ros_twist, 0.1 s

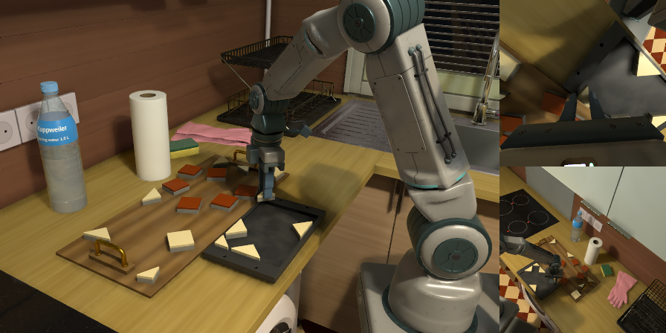R 387 -260 58, 0 0 -100, -39 92 0, 22. Base. Camera 320 667 559, 10 -90 -43, -99 -12 2

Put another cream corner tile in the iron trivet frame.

twist: {linear: {x: -0.004, y: -0.002, z: -0.011}, angular: {x: 0.00, y: 0.00, z: 0.00}}
gripper: {position: 0.000}
cmd_vel: {linear: {x: 0.000, y: 0.000}, angular: {z: 0.00}}
